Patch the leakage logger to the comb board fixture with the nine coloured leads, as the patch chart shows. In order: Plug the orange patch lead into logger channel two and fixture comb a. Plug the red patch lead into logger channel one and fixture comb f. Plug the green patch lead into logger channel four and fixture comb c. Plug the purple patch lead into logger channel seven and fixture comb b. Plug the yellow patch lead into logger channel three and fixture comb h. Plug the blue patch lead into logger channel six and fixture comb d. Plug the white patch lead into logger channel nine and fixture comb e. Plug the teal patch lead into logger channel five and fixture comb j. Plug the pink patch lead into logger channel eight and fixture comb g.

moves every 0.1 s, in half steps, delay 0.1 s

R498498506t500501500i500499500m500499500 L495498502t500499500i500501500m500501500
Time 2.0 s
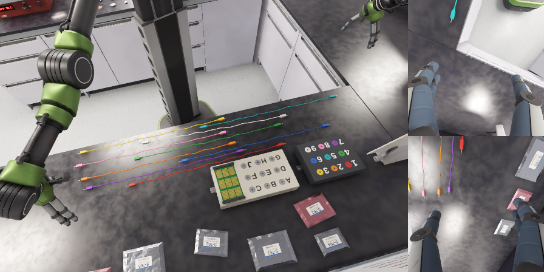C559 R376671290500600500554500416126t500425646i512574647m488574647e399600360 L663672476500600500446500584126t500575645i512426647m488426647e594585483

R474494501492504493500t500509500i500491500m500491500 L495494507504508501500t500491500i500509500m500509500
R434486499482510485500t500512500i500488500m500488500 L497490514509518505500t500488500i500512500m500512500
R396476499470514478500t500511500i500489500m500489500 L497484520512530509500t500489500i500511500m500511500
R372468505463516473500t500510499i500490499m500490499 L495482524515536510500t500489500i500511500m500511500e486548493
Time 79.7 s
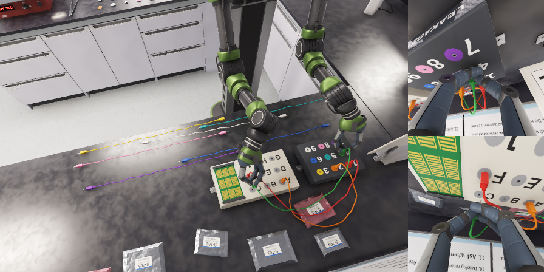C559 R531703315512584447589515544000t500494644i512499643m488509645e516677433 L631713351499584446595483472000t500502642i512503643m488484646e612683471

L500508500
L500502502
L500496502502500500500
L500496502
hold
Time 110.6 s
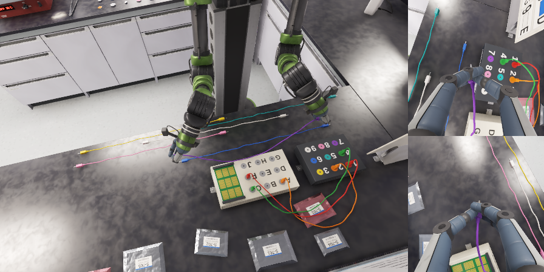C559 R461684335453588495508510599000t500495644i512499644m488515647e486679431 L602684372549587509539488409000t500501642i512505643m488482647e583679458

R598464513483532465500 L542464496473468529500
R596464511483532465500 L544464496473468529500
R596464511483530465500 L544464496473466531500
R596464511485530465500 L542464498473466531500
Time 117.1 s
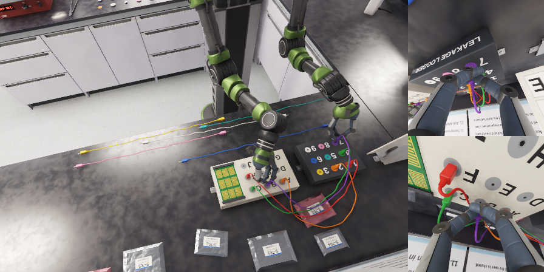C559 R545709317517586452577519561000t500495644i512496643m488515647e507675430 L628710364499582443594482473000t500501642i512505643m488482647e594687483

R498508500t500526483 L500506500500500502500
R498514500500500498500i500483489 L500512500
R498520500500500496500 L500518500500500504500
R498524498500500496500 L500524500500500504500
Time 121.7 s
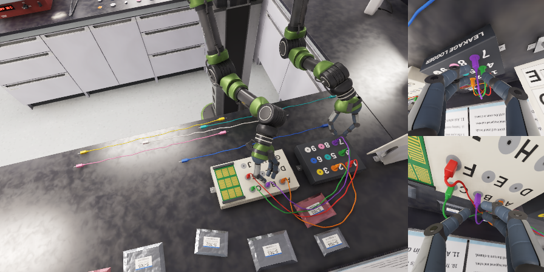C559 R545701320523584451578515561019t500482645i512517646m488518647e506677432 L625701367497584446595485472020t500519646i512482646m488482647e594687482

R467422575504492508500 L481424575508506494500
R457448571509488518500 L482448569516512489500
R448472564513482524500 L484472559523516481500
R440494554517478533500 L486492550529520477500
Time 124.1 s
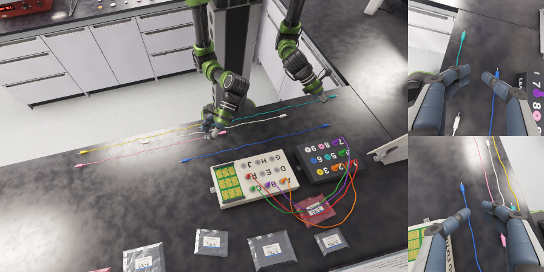C559 R485700368439578488486504599019t500482645i512517646m488518647e485688468 L614700412560578517531497405020t500519646i512482646m488482647e591688498

R434518548519472539500 L489518542533526471500
R434518548519474539500 L489518542533526473500
R432520550519474537500 L489520542533524473500
R428522551517478535500 L488524546529520477500
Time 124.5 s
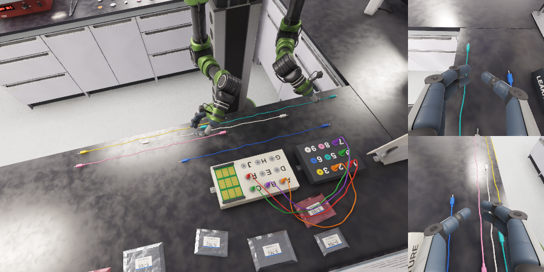C559 R474702376425564485472489595019t500482645i512517646m488518647e481688480 L612702418574564521518511402020t500519646i512482646m488482647e593688504

R420528555513482528500 L488528548523518481500
R416532559509488520500 L488534552516512487500
R416534559506492512500 L488536552
R428530551 L490532544504502496500
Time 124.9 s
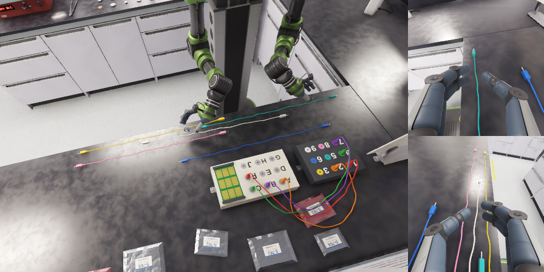C559 R463706383418554482466478591019t500482645i512517646m488518647e478686491 L611706424582554521511521403020t500519646i512482646m488482647e595688509

R447522538 L493524534
R469514523
L498506510
hold
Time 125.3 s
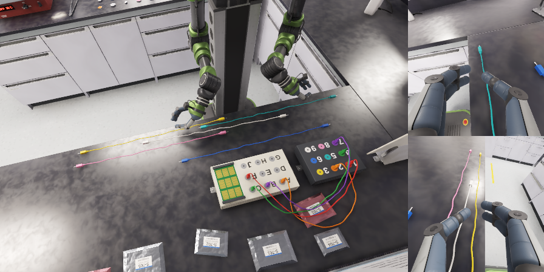C559 R453710389417552481464476590019t500482645i512517646m488518647e479683501 L609710431583552521510523403020t500519646i512482646m488482647e598687513

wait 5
R502500500
hold
hold
hold
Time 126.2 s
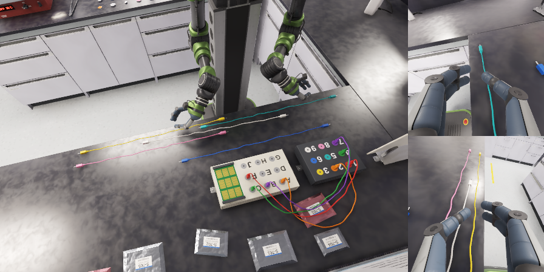C559 R452711390417552481465476591019t500482645i512517646m488518647e479683501 L609711431583552521510523403020t500519646i512482646m488482647e598687513

hold
B500495500
B500487500
B500477500
B500468500
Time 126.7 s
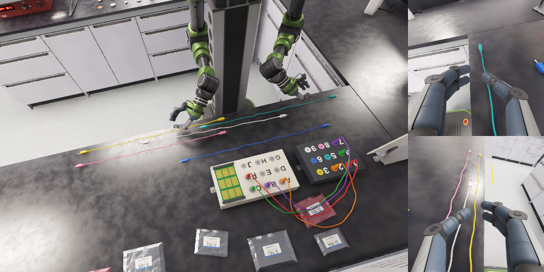C559 R450710389417552481465476591019t500482645i512517646m488518647e477683501 L607711430582552521510523403020t500519646i512482646m488482647e596687513

B500460500
B500452500
B500445500
B499439501
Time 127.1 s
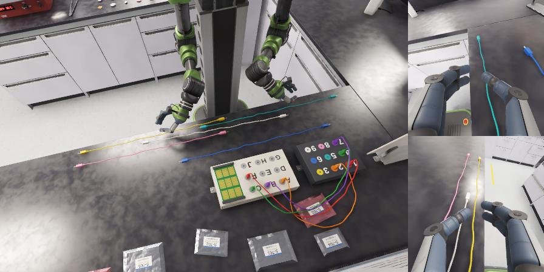C559 R430711384417552481465476591019t500482645i512517646m488518647e457683495 L587711425583552521510523403020t500519646i512482646m488482647e575687508

B499434501
B500431501
B500429500
B500428500
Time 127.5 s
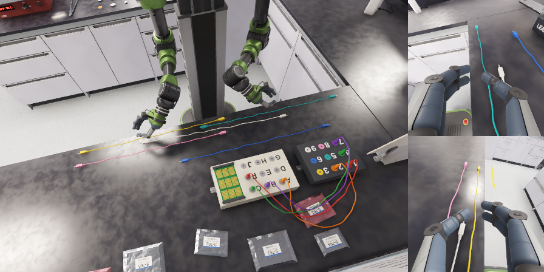C559 R402711377417552481464477590019t500482645i512517646m488518647e429683488 L559711418583552521510523403020t500519646i512482646m488482647e548687501

B499428500
B500430500
B500433500
B500437500
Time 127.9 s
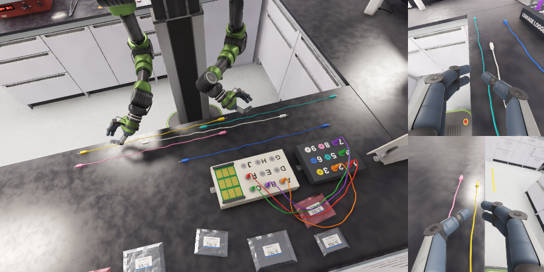C559 R374711370417553481464477590019t500482645i512517646m488518647e401683481 L531710411583552521510523403020t500519646i512482646m488482647e520687494

B499443501
B499449501
B500456500
B500464500
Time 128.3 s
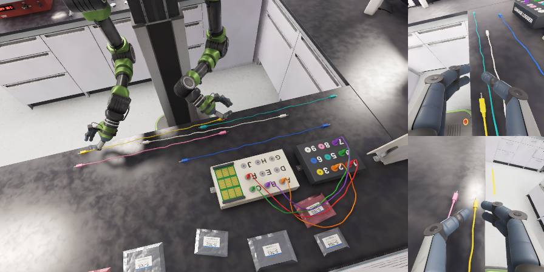C559 R353711364417553481464477590019t500482645i512517646m488518647e380683476 L510710406583552521511523403020t500519646i512482646m488482647e499687489

B500474500
B500483500
hold
hold
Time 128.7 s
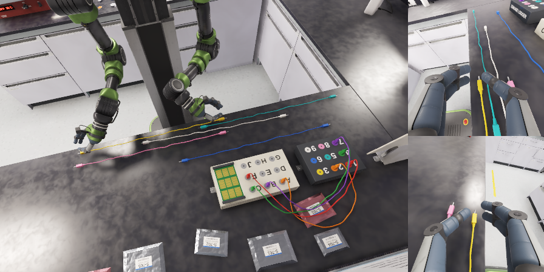C559 R345711362417553481464477590019t500482645i512517646m488518647e373683474 L502710404583552521511523403020t500519646i512482646m488482647e491687487

L504500502
hold
hold
hold
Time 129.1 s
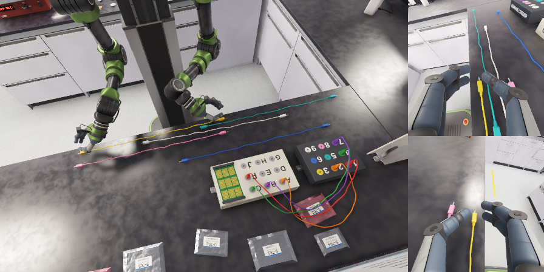C559 R346710362417552481464476590019t500482645i512517646m488518647e373683474 L503711404583552521511523403020t500519646i512482646m488482647e491687487

R494514502 L498514500t500498499i500501499m500502499
R494530502 L502530500t500491497i500506498m500507498
R490554504500498500500 L504554500500498500500t500497499i500502499m500503499
R488570504 L504568500t500490497i500507498m500507498
